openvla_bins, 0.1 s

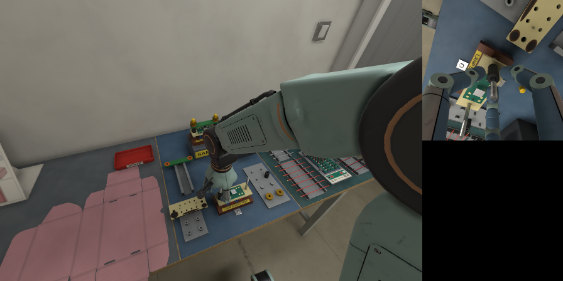R 32 179 582, 2 73 68, -35 -63 69, 24, tips 0 -20 147, 17 10 147, -18 10 147. Base. Camera 611, 0 -75 -66

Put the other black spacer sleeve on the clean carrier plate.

128 119 120 128 128 128 71 128 128 128 128 128 128 128 128 128 128 128 128
